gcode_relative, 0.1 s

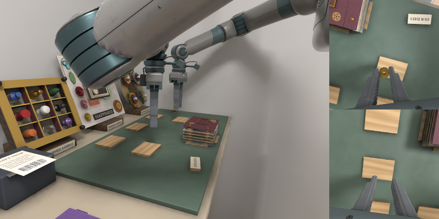R 620 -319 93, -1 0 -100, -15 99 0, 36. L 535 23 103, 0 0 -100, -55 83 0, 24. Base. Camera 173 570 295, 49 -84 -22, -86 -51 3

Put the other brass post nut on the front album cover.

T1 G91 G1 X11.3 Y-14.7 Z-3.3 A0.0 B0.0 C-8.7 S35.8
T2 G91 G1 X-12.9 Y-19.2 Z-0.2 A0.4 B-0.1 C4.4 S14.0
